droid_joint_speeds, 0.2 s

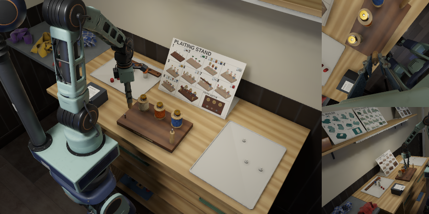R joints -9 4 2 136 -1 40 52, 336 54 196, 0 -1 -100, -64 -77 1, 21. Torso joints 442. Base. Camera -352 -660 1103, 56 43 -71, 60 -80 -1

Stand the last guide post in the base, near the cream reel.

[-0.28, 0.31, 0.19, 0.07, -0.07, -0.37, 0.52, 0.89, 0.000, 0.000, 0.000, 0.00]
